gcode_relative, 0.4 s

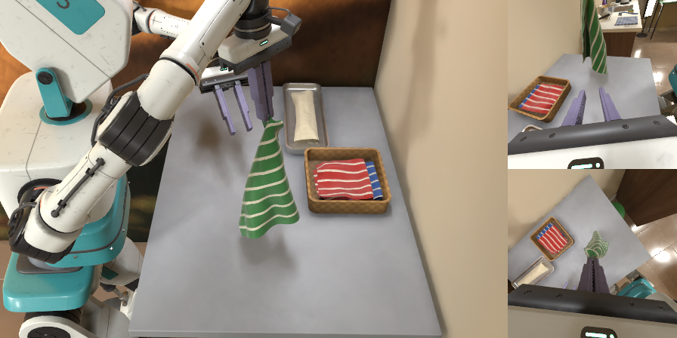R 457 -74 371, 13 -6 -99, -81 -58 -7, 3. L 424 136 171, 23 -81 -53, -96 -27 0, 33. Base. Camera 357 -829 938, 8 72 -68, 99 -10 0

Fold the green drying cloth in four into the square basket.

T1 G91 G1 X0.0 Y0.0 Z0.0 A0.0 B0.0 C0.0 S2.3
